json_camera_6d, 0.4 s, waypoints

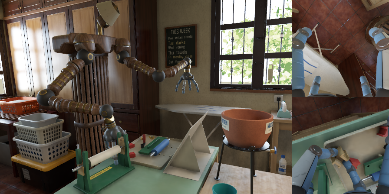R -165 348 1326, 24 93 26, 97 -24 -5, 24, tips 0 -22 177, 143 0 160, 0 22 176, -143 0 160. L 407 -65 2093, 4 99 16, -47 16 -87, 195, tips 0 110 179, 110 0 179, 0 -110 179, -110 0 179. Base. Camera 596, -4 -99 -17
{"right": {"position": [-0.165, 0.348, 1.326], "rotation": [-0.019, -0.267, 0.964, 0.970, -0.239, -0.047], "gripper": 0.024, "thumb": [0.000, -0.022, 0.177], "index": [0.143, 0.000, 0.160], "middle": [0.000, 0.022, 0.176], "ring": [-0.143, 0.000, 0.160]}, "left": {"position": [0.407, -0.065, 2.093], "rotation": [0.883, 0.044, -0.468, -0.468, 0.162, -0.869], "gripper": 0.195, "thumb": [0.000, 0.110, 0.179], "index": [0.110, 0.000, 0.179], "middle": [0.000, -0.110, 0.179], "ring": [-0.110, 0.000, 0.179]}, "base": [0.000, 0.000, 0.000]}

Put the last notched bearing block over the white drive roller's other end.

{"right": {"position": [-0.183, 0.322, 1.313], "rotation": [-0.036, -0.267, 0.963, 0.970, -0.241, -0.030], "gripper": 0.008, "thumb": [0.000, -0.010, 0.171], "index": [0.129, 0.000, 0.169], "middle": [0.000, 0.006, 0.168], "ring": [-0.129, 0.000, 0.169]}, "left": {"position": [0.407, -0.065, 2.093], "rotation": [0.883, 0.044, -0.468, -0.468, 0.162, -0.869], "gripper": 0.195, "thumb": [0.000, 0.110, 0.179], "index": [0.110, 0.000, 0.179], "middle": [0.000, -0.110, 0.179], "ring": [-0.110, 0.000, 0.179]}, "base": [0.000, 0.000, 0.000]}
